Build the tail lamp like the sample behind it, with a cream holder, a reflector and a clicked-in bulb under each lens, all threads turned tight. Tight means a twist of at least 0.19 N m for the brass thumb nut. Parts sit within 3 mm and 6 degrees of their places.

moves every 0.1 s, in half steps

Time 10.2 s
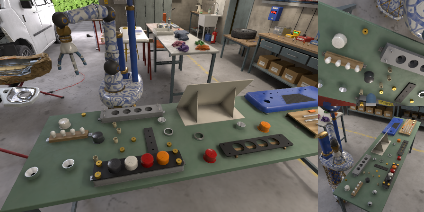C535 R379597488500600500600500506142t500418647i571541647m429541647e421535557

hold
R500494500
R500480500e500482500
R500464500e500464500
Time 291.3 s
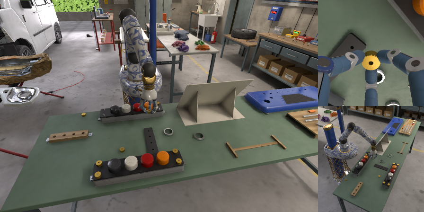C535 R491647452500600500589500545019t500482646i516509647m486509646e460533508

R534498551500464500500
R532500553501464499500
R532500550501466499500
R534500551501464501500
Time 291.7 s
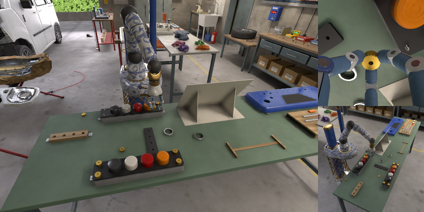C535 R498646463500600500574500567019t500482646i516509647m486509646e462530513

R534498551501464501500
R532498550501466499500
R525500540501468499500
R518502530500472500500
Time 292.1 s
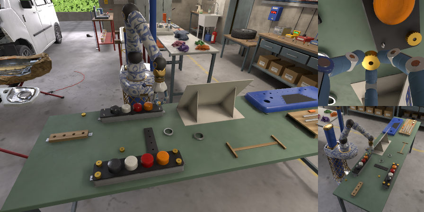C535 R504646473500600500555500584019t500482646i516509647m486509646e464528517

R515512521500482500500
R513520518
R507516510
hold
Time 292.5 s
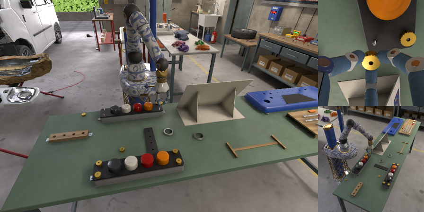C535 R507649477500600500548500588019t500482646i516509647m486509646e465529516

hold
hold
R497508503
R491516506
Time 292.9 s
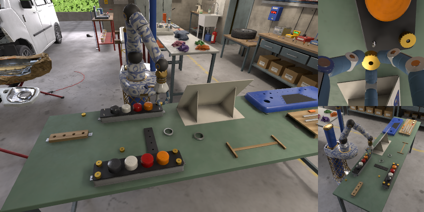C535 R507651478500600500548500588019t500482646i516509647m486509646e465529516

R491520506
R493522504t500506497m506496497
R496520504
R497516503
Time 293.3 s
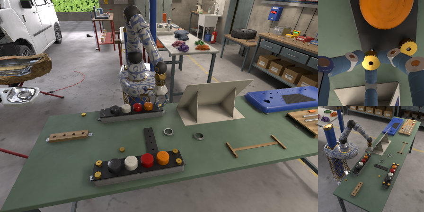C535 R505655478500600500548500588019t500482646i516509647m485508646e465530513

R499510501
hold
hold
hold
R499500499
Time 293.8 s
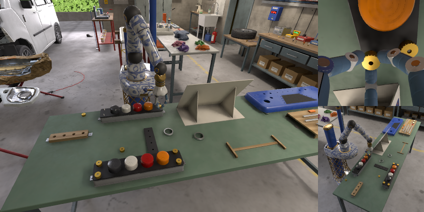C535 R505656479500600500548500588019t500482646i516509647m485508646e466531513

R499506499
R499510499
R499512499
R500510500
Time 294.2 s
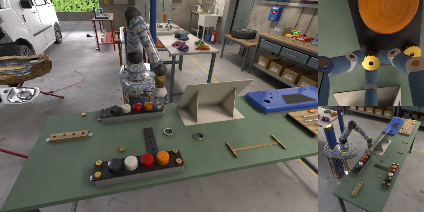C535 R505658478500600500548500588019t500482646i515509647m485509646e466532511

R499510501
hold
R500500500
Rt500507497i491494496m509496496
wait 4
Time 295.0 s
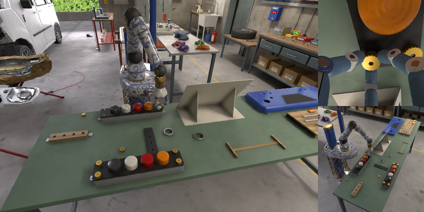C535 R505659478500600500548500588019t500482646i515509647m485509646e467532511

R497500500500508500500t500506498i492494496m508496497
R499500501500546500500t500507497i491493495m508496496
R499500501500586500500i490493495m509495496
R500500503500608500500t500509496i488492494m511494495
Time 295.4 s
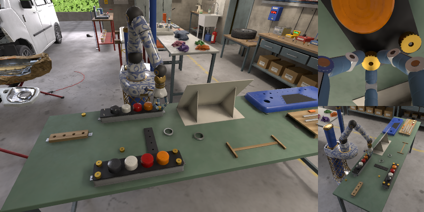C535 R505659478500600500580500560019t500482646i515509646m485509646e469531512

R501500504500612500500t500510496i487492493m512493494
R501500504500614500500t500511495i487492493m513493493
R503500503499614499500
R504500504499612499500
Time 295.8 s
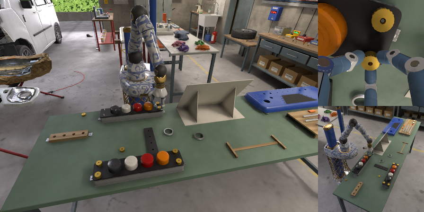C535 R505659478500600499598500482018t500482646i514508646m485508646e475530516

R504500504500612500500
R506498503501614499500
R506498503500614497500
R507498501499612499500
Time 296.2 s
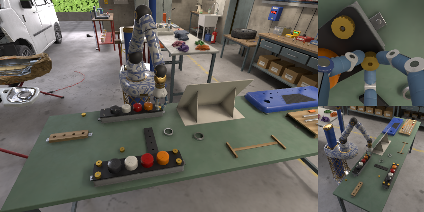C535 R505659478500600500554500416018t500482646i514509646m484508646e480530519

R507498501500612500500
R508498500499614499500
R508498500499614499500i490491494m516495493
R509498497499612499500
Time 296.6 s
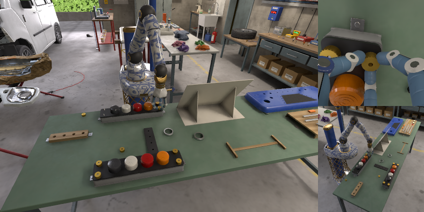C535 R505659478499600500474500403018t500483646i513510646m484509647e486530522

R509498497500612497500
R507498496499612499500
R507498496499614499500
R507498496499614499500
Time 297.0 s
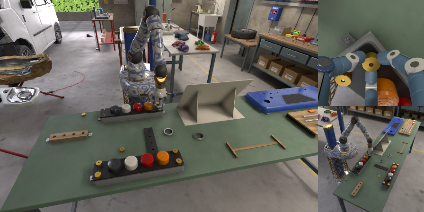C535 R505659478499600501412500453019t500484645i514510647m484511647e491531524

R506498494499614499500
R503500494499612499500t500508496i489490493m514489492
R503498497499604499500t500505498i491495495m510490494
R503492500499568499500t500501500i496500499m502495499
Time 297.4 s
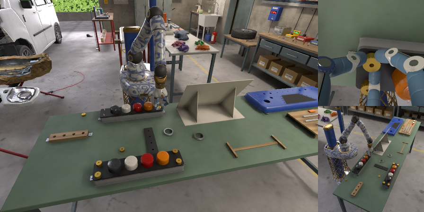C535 R505659478500600501404500528018t500485645i515506646m486515647e497532527

R503486503499520501500t500499500i500502500m498499500
R504486504501460507500t500498500i500502500m498499500
R504492501504412513500t500497500i500502500m498500500
R501500499506392509500t500497500i501502499m497501500
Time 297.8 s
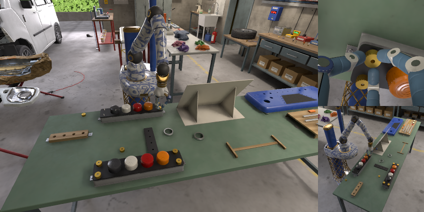C535 R506657478494600501401494491022t500482645i516509647m484514647e497532529

R501502499506390503500
R497500500506390500500
R499500501508390500500t500499500i502501500m499499499
R500500500508390500500t500498501i502501500m499498499
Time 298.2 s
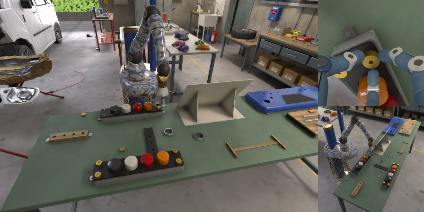C535 R506657478494600501438497421026t500481645i518510646m482514647e492531525

R500500500507388499500t500497501m499497499
R500498500507388499500m499498500
R500498500507390499500
R500500500507390499500
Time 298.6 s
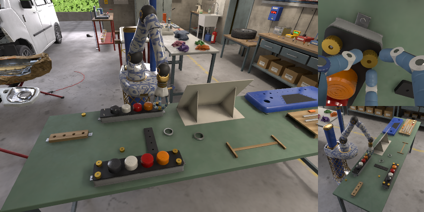C535 R506657478494600501516502401028t500478646i519511646m480512646e487530522

R499500501507390499500m500499500
R499500499506390500500
R500500500507390501500
R500500500508390500500
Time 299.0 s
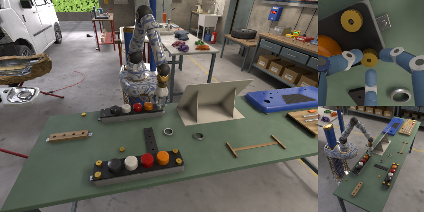C535 R506657478494600501582506444028t500478646i519511646m480511646e482530519

R500500500507388499500
R500500500507388499500
R499500501506390500500
R500500500506390500500
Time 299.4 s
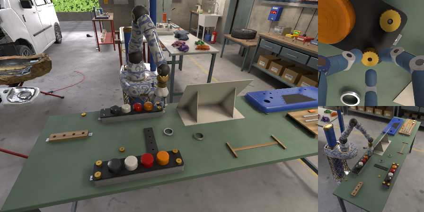C535 R505657478494600501597506522028t500478646i519511646m480511646e476530516

R500500500508390500500
R500500500508388500500
R500500500507388499500
R499500501507390499500e479506487
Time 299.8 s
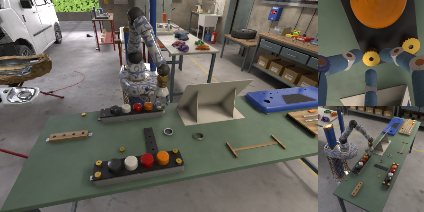C535 R506657478494600501550502586028t500478646i519511646m480511646e471532512

R500500500507390499500
R500500500506390500500
R499502499506390500500
R499504501507388499500
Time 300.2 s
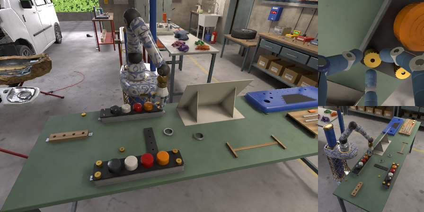C535 R506657478494600501472497596028t500478646i519511646m480511646e466533509

R500506500507396499500t500501500i498499500m502499500
R500508500506434500500t500504500i496498500m504498500
R500506500m504498500
R500504500500496500500t500504501i500501500m504498500
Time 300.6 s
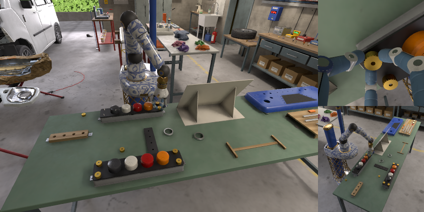C535 R506659478494600502437495577022t500482646i518510647m484510647e462536505

R500500500t500504501m504498500
Rt500504500m499500500
Rt500502499i497498499m502498499
Rt500505497i491495496m508495496
R499500501t500509495i486492493m514492493
Rt500507497i490494496m511494495
Ri490495496m510495495
Ri490496496
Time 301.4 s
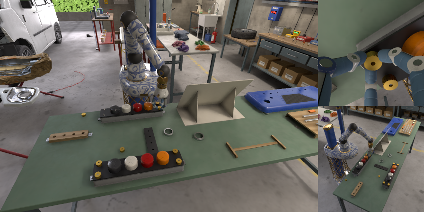C535 R506659478494600501437495577019t500484646i517509646m485508646e462536505

hold
hold
R500500500497548500500
R500500500494596500500
R500498500493614501500
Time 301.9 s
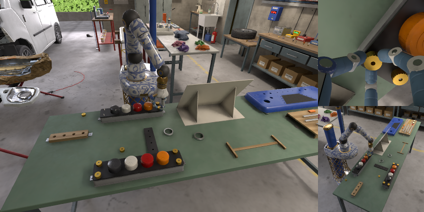C535 R505659478494600502476497597019t500484647i518509646m486508646e465535507

R501498501493614501500t500509496i488495495m511494495
R501498501493616501500t500510495i486495494m512493494
R501498501492616500500i485495493m512493493
R501498501492616500500t500511494
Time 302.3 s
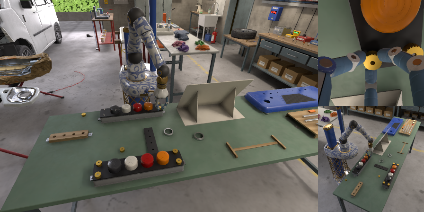C535 R505659478494600501557502582018t500483647i518508646m486508646e471533511

R503498503493616501500
R504498501493616501500i485496494m512494494
R504498501493614501500
R504498501492614500500
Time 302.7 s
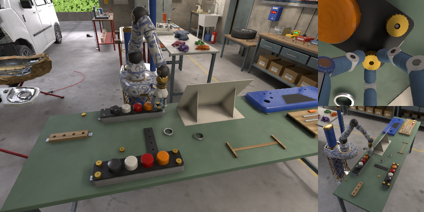C535 R505659478494600501599506511018t500482647i517507646m485507646e477531514

R504498501492616500500i487498495
R506498500492616500500
R506498500493616501500
R506498500492616500500
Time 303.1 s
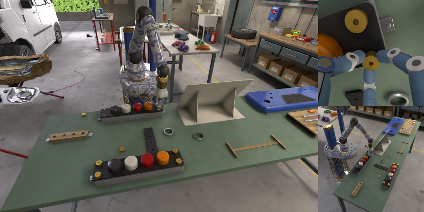C535 R505659478494600501574506433018t500482647i515508645m484506646e482531518

R507498499492616500500
R506496497492614500500i490497496m515496493
R506498497493614499500
R506498497492616500500
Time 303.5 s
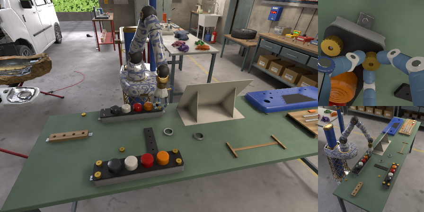C535 R505659479494600501498501400018t500483646i515509645m483506647e488531521

R506496497493616501500t500513494i492495496m516496492
R506496497493616501500e535504521
R504498496492616500500
R503498497492614500500
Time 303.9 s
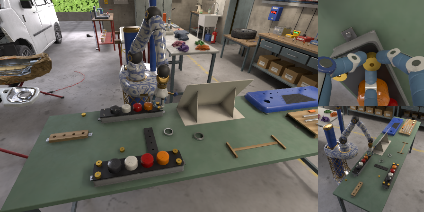C535 R505659479494600502424496435018t500485646i515508646m484509647e494532525

R503496497492614500500t500510495m516492491
R503498497493616501500i490496496m517491491
R501496499493608501500t500507497i492497497m512493494
R500490500494568500500t500502499i497499499m504497498
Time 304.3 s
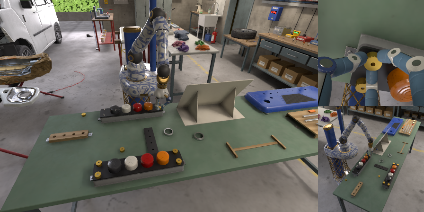C535 R505659478494600501401494509019t500486646i517509647m484511647e500534529

R500486503497518500500t500499500i500500499m499500500
R500488503503458500500t500498500i500500499m498500500
R500494503506414500500t500498500i501501499m498500500
R499500501507394501500t500497500m497501500
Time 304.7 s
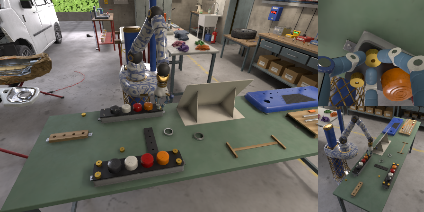C535 R505657479494600501404494472022t500483646i518509646m482511647e498532529

R500500500508388500500t500496500i502502500m497502500
R500500500507388499500t500496501m498501500
R499500499507390499500t500497501i501501501
R500500500507390499500
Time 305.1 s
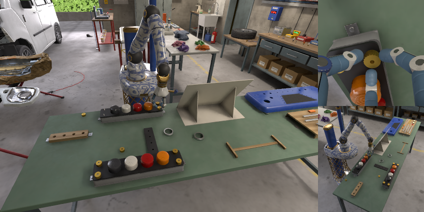C535 R505657479494600501455498411028t500479646i519511646m480512647e492531526

R500500500507390499500t500499500m500499499
R497500500507390499500t500499500
R499500499506390500500
R500500500506388500500
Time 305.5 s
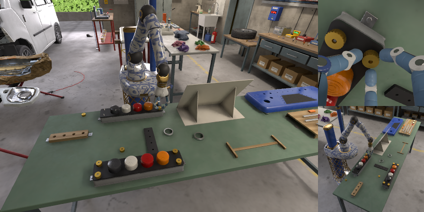C535 R505657479494600501534503406028t500478647i519511647m480511646e486530522

R500500500508390500500
R500498500508390500500
R500500500507390499500
R499500501507388499500
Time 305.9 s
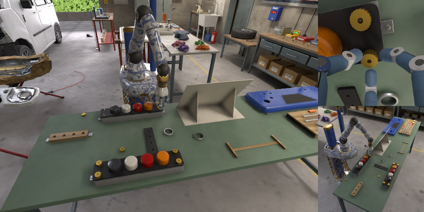C535 R505657479494600501592506461028t500478647i519511647m480511646e481530519

R500500500506388500500
R500500500506390500500
R500500500508390500500
R499500501508390500500
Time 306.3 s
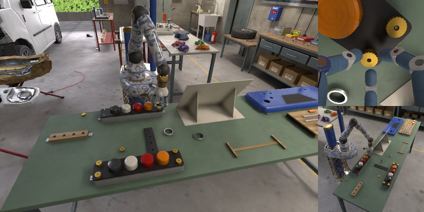C535 R505657479494600501591505541028t500478647i519511647m480511646e476530516

R500500500507390499500
R500500500507390499500
R499500499506390500500e480504489
R500500500506388500500
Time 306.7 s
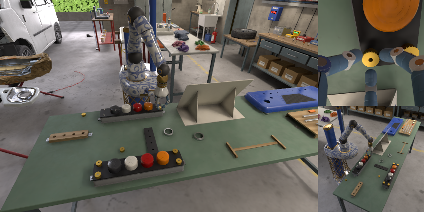C535 R505657479494600501533501594028t500478647i519511647m480511646e471532512

R501500501507388499500
R500500500507390499500
R497500500507390499500
R499504501508390500500
